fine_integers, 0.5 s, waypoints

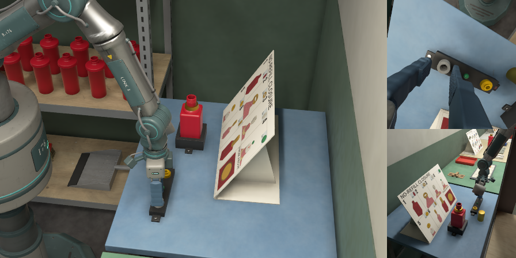R 526 -159 858, 0 0 -100, -4 100 0, 40. Base. Camera 634 -1204 1955, -1 77 -64, 100 1 0
52574,-15890,85796,643,-31368,49,4031,0,0,0

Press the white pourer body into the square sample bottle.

52669,-16122,83399,635,-31427,-98,3431,-48,3,1
